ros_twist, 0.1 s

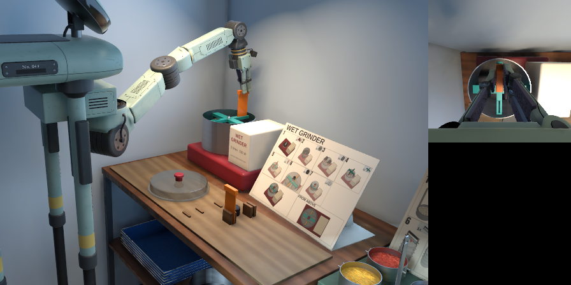R 914 184 1092, 26 0 -97, 1 -100 0, 13. Base. Camera -265 -1237 1479, 56 76 -33, 82 -58 4

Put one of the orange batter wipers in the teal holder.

twist: {linear: {x: 0.002, y: -0.001, z: -0.054}, angular: {x: 0.00, y: 0.00, z: 0.00}}
gripper: {position: 0.000}
cmd_vel: {linear: {x: 0.000, y: 0.000}, angular: {z: 0.00}}
